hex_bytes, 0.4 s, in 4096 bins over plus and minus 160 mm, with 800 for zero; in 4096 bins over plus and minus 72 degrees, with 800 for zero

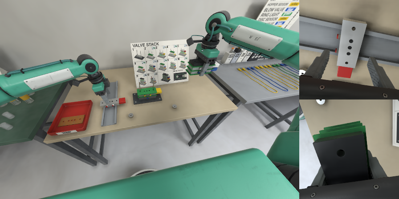R 267 293 488, 0 100 -1, -19 1 98, 56. L -247 424 415, 10 99 2, -22 0 98, 72. Base. Camera 499, 0 73 68, 100 0 0

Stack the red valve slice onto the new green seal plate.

80080080080080080095582380280D80080080057B800800800
